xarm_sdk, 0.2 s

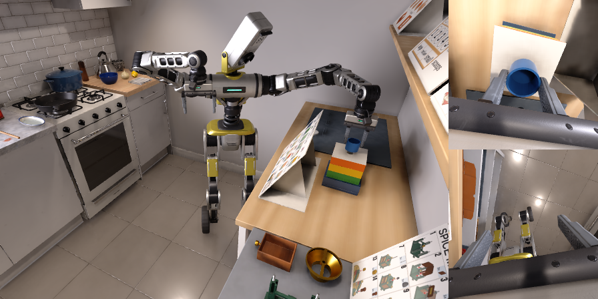R 364 -173 1185, 0 0 -100, 0 -100 0, 110. L 504 459 1089, -1 0 -100, -53 -85 0, 51. Base. Camera 1391 -141 1632, -84 6 -53, 7 100 0
right.set_servo_cartesian([364.2, -173.1, 1184.8, -179.9, -0.1, 0.0])
right.set_gripper_position(850)
left.set_servo_cartesian([504.1, 459.0, 1089.4, 180.0, 0.4, -31.9])
left.set_gripper_position(392)
base.move(0.0, 0.0, 0.0)

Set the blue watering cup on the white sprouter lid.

right.set_servo_cartesian([364.4, -172.9, 1184.8, -179.9, 0.0, 0.0])
left.set_servo_cartesian([503.9, 459.2, 1088.4, 180.0, 0.4, -31.9])
left.set_gripper_position(507)
